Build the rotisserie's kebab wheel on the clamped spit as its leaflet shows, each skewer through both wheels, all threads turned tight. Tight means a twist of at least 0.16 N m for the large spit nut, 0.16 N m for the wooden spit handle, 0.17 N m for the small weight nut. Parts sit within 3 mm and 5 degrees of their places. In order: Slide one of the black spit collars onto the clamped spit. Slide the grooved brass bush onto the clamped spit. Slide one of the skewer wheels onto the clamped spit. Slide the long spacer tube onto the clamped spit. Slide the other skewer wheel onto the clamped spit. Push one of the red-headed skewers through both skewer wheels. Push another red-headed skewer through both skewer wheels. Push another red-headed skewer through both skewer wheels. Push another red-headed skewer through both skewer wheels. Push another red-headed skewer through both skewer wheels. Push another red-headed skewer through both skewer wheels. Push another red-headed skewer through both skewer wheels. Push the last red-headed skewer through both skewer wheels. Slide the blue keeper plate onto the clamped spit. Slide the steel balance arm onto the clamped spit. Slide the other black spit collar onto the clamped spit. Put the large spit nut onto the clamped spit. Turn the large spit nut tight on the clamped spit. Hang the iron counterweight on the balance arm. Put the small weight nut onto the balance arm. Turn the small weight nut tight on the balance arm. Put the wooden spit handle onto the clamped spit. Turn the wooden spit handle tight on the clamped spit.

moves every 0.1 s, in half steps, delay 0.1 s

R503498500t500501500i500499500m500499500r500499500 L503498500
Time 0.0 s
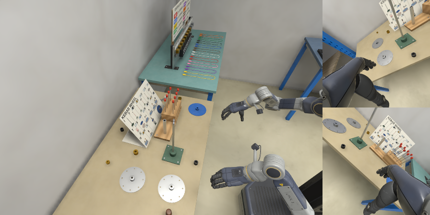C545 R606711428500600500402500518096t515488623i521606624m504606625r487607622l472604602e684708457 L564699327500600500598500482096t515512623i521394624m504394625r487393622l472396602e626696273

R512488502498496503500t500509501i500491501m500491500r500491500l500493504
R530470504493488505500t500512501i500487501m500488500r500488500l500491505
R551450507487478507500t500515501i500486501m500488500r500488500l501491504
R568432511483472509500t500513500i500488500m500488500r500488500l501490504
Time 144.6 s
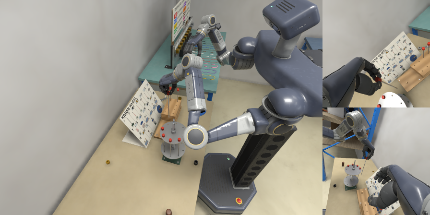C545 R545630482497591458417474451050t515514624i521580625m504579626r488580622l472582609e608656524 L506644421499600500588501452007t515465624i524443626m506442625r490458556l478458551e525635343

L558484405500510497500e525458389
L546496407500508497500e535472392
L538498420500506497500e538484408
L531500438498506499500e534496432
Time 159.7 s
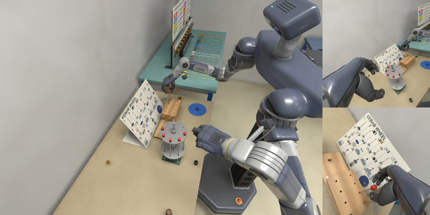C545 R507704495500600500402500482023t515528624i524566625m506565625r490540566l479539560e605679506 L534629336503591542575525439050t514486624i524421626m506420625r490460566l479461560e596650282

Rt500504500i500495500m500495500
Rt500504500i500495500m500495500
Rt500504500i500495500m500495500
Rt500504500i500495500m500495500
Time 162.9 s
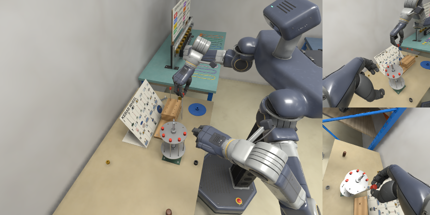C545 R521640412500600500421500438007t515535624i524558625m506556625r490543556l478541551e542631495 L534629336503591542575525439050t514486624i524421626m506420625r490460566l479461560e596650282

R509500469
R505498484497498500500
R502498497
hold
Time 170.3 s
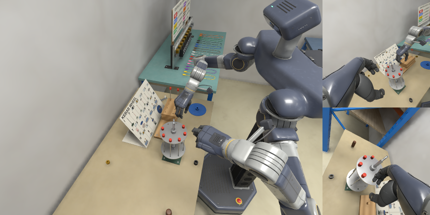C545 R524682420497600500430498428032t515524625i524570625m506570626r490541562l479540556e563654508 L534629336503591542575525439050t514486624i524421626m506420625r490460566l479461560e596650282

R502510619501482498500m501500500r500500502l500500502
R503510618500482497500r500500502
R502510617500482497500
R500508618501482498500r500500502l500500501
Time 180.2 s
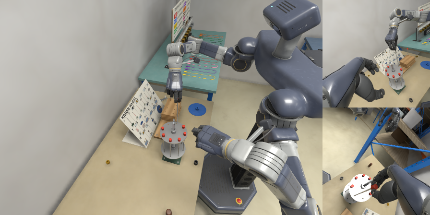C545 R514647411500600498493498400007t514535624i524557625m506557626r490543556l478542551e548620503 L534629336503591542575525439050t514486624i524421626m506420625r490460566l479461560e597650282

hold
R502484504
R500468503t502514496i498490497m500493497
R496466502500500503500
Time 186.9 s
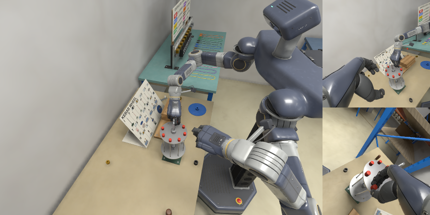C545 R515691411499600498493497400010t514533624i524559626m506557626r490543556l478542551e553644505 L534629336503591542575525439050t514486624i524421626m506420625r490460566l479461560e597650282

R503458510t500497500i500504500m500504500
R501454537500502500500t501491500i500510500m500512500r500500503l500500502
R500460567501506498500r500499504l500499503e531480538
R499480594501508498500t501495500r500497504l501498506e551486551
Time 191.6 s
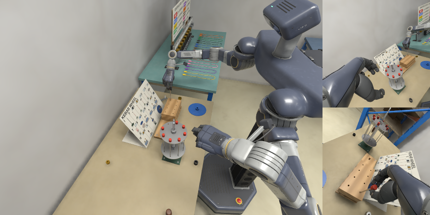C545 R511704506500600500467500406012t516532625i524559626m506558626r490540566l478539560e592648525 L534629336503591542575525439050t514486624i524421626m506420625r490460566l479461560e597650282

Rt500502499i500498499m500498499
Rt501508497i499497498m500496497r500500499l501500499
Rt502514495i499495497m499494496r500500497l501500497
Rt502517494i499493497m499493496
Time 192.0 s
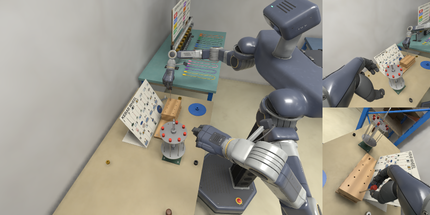C545 R511704506500600500467500406009t515533624i524557625m506556625r490540566l479539559e592648525 L534629336503591542575525439050t514486624i524421626m506420625r490460566l479461560e597650282

Rt501516495r500500497l501500497
R501488498i498492498m500493497r500500497l501500497
R501474498r500500497
R502452501t501514496i498492497r500500497l500500498
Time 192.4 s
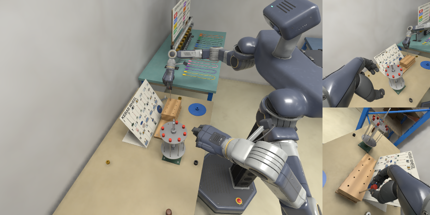C545 R511701506500600500467500406007t516534624i524557626m506556625r490540561l480539555e592647526 L534629336503591542575525439050t514486624i524421626m506420625r490460566l479461560e597650282

R503428500r500500497l500500498e498464512
R502408497e496450515
R502398491r500501498l500501498
R499402466500498500500
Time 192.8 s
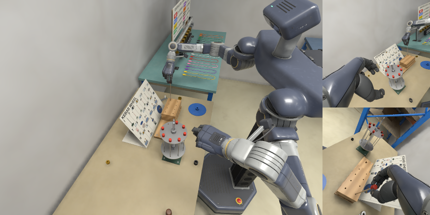C545 R511686506500600500467500406007t516534624i524557625m506556625r491539559l479539553e592641528 L534629336503591542575525439050t514486624i524421626m506420625r490460566l479461560e597650282

R493418428e478464503
R492432401500496500500t501514495r499501499l500501499e470466499
R492440391500496500500e465470495
R490442387500496500500e456470491
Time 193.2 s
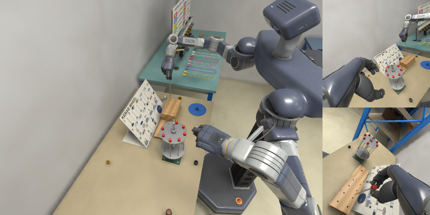C545 R509667486500600501469501405007t516534624i524557625m506556625r490541557l479541551e586631528 L534629336503591542575525439050t514486624i524421626m506420625r490460566l479461560e596650282

R490442387500496500500r500502499l500501499e447466486
R492444389500494500500e439464480
R492444389497494500500e438464476
R492444389497496500500e434466468
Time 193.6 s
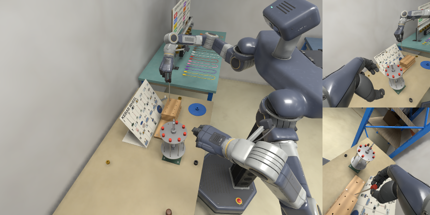C545 R506656464500600501473501404007t516534624i524557625m506556625r490543556l478542551e577625526 L534629336503591542575525439050t514486624i524421626m506420625r490460566l479461560e596650282

R492444389499496502500e430462459
R492448389500496500500e431458452
R491454386500496500500e433460446
R490464387499496502500e433464436
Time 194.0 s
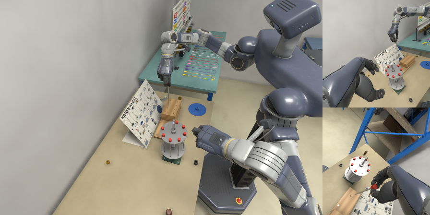C545 R504644439501600501476501403007t516534624i524557625m506556625r490543556l478542551e562616517 L534629336503591542575525439050t514486624i524421626m506420625r490460566l479461560e597650282

R491478393499496502500e442474438
R494492411e451486443
R496496431499498502500e462488452
R497500449499498502500e473494463
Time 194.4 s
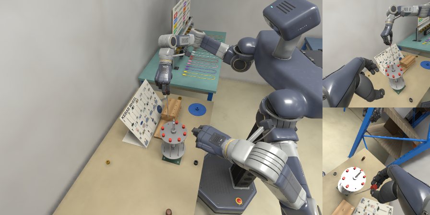C545 R501640417500600501478501402007t516534624i524557625m506556625r490543556l478542551e549610504 L534629336503591542575525439050t514486624i524421626m506420625r490460566l479461560e596650282

R497498462499498502500e480498471
R500498474e485498478
hold
hold
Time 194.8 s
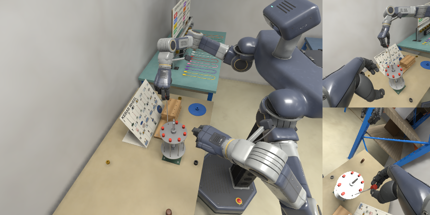C545 R501640409500600501479501402007t516534624i524557625m506556625r490543556l478542551e545608497 L534629336503591542575525439050t514486624i524421626m506420625r490460566l479461560e597650282

hold
hold
hold
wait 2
R503498505
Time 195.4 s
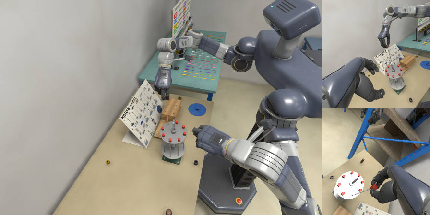C545 R500640409500600501479501402007t516534624i524557625m506556625r490543556l478542551e545608497 L534629336503591542575525439050t514486624i524421626m506420625r490460566l479461560e597650282

Ri498491497
hold
hold
R503500502
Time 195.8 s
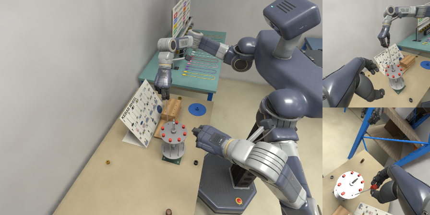C545 R501640410500600501479501402007t516534624i524557625m506556625r490543556l478542551e545608498 L534629336503591542575525439050t514486624i524421626m506420625r490460566l479461560e597650282

R504504501
R506508502499500502500
R506508505
R508508506499500502500
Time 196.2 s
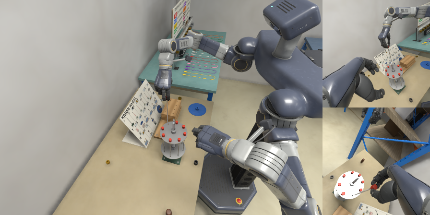C545 R501642410499600500479500402007t516534624i524557625m506556625r490543556l478542551e545609498 L534629336503591542575525439050t514486624i524421626m506420625r490460566l479461560e597650282

R509510505
R508510503499500502500
R508508503
R506508505499500502500
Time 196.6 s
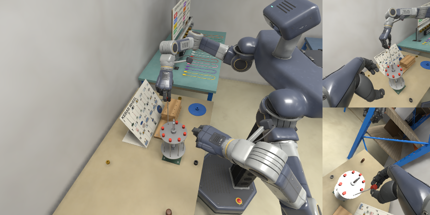C545 R502644410498600500479499402007t516534624i524557625m506556625r490543556l478542551e546611500 L534629336503591542575525439050t514486624i524421626m506420625r490460566l479461560e597650282

R505510504
R503510502
R502510501
R502510501
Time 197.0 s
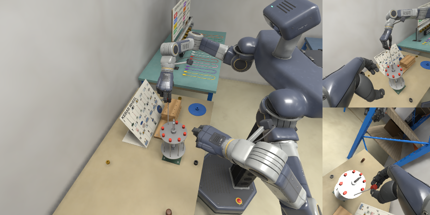C545 R502647410498600499479499402007t516534624i524557625m506556625r490543556l478542551e546613501 L534629336503591542575525439050t514486624i524421626m506420625r490460566l479461560e597650282

R503510502
R503510502e500502500
R503510502e500502500
R504508501e498504499
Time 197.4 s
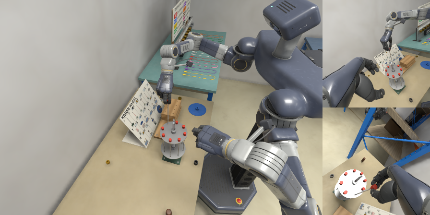C545 R502649410498600499479499402007t516534624i524557625m506556625r490543556l478542551e546613501 L534629336503591542575525439050t514486624i524421626m506420625r490460566l479461560e597650282

Re498504499
R503502502
hold
R502498501
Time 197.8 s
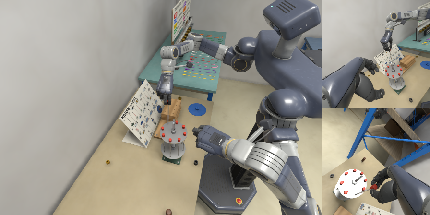C545 R503650410498600499479499402007t516534624i524557625m506556625r490543556l478542551e547614501 L534629336503591542575525439050t514486624i524421626m506420625r490460566l479461560e597650282

R502502501
R502520501i497490496m500494497
R502540501e499522502
R500556503e500526503
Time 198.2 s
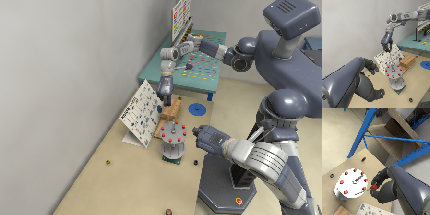C545 R502653410498600499480499402007t516534624i524557625m506556625r490543556l478542551e546615501 L534629336503591542575525439050t514486624i524421626m506420625r490460566l479461560e597650282

R500568503e502534504 Le498500499
R502572501e502540504 Le500498500
R503572502e502540501
R503570502e505540504
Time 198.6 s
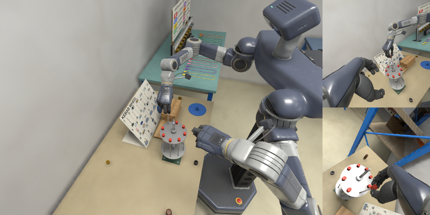C545 R502668410498600499480499402007t516534624i523557625m506556625r490543556l478542551e547622502 L534629336503591542575525439050t514486624i524421626m506420625r490460566l479461560e597650282

R503562502e501530498
R503546502
R502530501
R502514501
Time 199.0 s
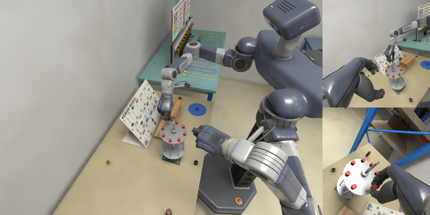C545 R502681410498600499480499402007t516534624i523557625m506556625r490543556l478542551e547629503 L534629336503591542575525439050t514486624i524421626m506420625r490460566l479461560e597650282

hold
hold
hold
R503502502
R503508502
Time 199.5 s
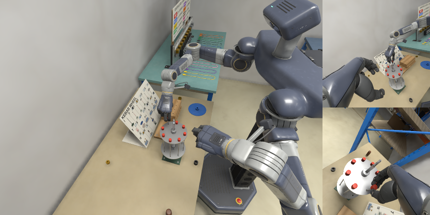C545 R502682410498600499479499402007t516534624i523557625m506556625r490543556l478542551e547630503 L534629336503591542575525439050t514486624i524421626m506420625r490460566l479461560e597650282

R504512501
R503510502
R503510502
R502510501
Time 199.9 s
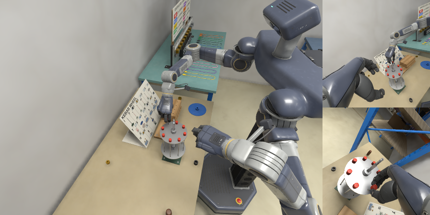C545 R502685411498600499479499402007t516534624i523557625m506556625r490543556l478542551e548632503 L534629336503591542575525439050t514486624i524421626m506420625r490460566l479461560e597650282

R502510501
R502510501
R502510501
R503508500
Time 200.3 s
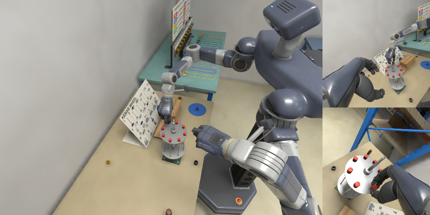C545 R502687411498600499479499402007t516534624i523557625m506556625r490543556l478542551e548633502 L534629336503591542575525439050t514486624i524421626m506420625r490460566l479461560e597650282

R504510501t500514495
R503510502
R503510502e498498499
R502510501
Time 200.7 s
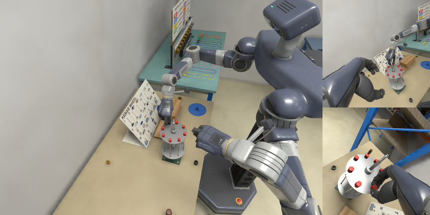C545 R502690410498600499479499402007t515534624i523557625m506556625r490543556l478542551e548635502 L534629336503591542575525439050t514486624i524421626m506420625r490460566l479461560e597650282

R502508501
R503508502
hold
hold
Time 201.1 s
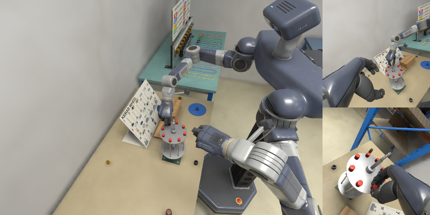C545 R502692410498600499480499402007t515534624i523557625m506556625r490543556l478542551e548635502 L534629336503591542575525439050t514486624i524421626m506420625r490460566l479461560e597650282

R502498501
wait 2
Rt500512496i499493497m500496498
R502496501t500504499i500497499m500498499
Rt500499500i500501500m500501500
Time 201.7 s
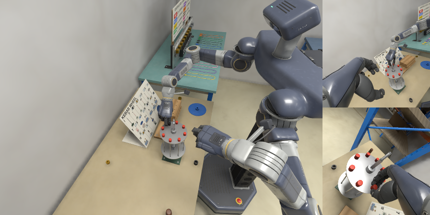C545 R502692410498600499479499402008t515534624i524557625m506556625r490543556l478542551e548635502 L534629336503591542575525439050t514486624i524421626m506420625r490460566l479461560e597650282

R503492502t500498500i499502500m500502500
R505474504t500497500i499503500m500503500
R508454509501500498500t500496500i500504500m500504500
R522452533499500494500t500489500i500512500m500513500r500498503l500499501
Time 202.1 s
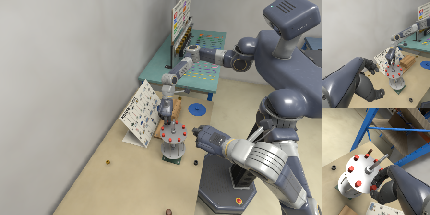C545 R503688411498600499479499402014t515531624i523560625m506559625r490543556l478542551e548634502 L534629336503591542575525439050t514486624i524421626m506420625r490460566l479461560e597650282

R538466561497502490500t500483500i500519500m500520500r500498506l500498505e539488547
R549502583497504488500t500487500i500515500r500498506l500499504e561504561
R554538592497504488500r500500503l501499506e573532559
R553558591497502485500r500500502e577544551
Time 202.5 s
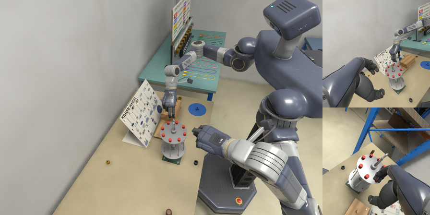C545 R511685425505600498477499403048t515515624i523578625m506578625r490540562l478540555e556632512 L534629336503591542575525439050t514486624i524421626m506420625r490460566l479461560e597650282

R551566587497502485500r500500502l501499504e576542540
R551568584497504485500r500500502l500500502e576540533
R550568581497504485500r500500502e572536525
R545562572497502488500r500500502
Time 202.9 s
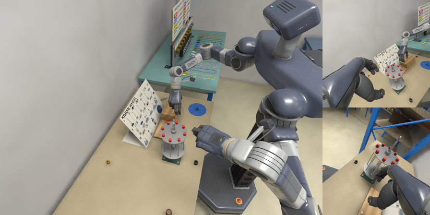C545 R523699444516599495475499403050t515514624i523579625m506579625r490540564l479539559e574641522 L534629336503591542575525439050t514486624i524421626m506420625r490460566l479461560e597650282

R537552560499502489500
R526536544499502492500
R518524529499500494500
R509512515
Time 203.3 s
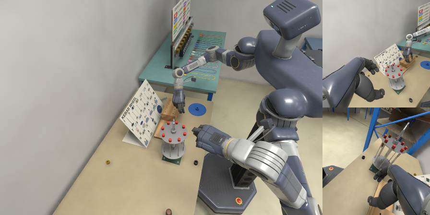C545 R530710456524597492473499404050t515514624i523579625m506579625r490540566l479539559e588648524 L534629336503591542575525439050t514486624i524421626m506420625r490460566l479461560e597650282

hold
hold
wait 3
R501498498
hold
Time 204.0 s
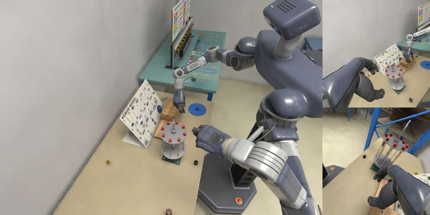C545 R531710456524597493473499404050t515514624i523579625m506579625r490540566l479539559e588648524 L534629336503591542575525439050t514486624i524421626m506420625r490460566l479461560e597650282

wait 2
Rt500499500i500502500m500499500
Rt500494501i499508501m499489495
Rt500485501i496518501m499474480
Rt500478499i494521499m499468462
